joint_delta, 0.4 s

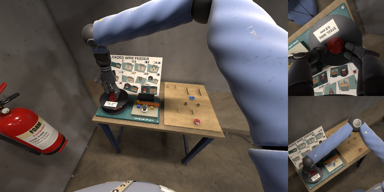R joints 112 -8 -104 94 -71 20 137, 617 297 123, 0 1 -100, 57 82 0, 54, tips 0 -39 176, 15 37 178, -15 37 178. Torso joints 605. Camera 138 12 613, 70 10 -71, 15 -99 0

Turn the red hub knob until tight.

R570508511526513562525517t500493500i500507500m500507500
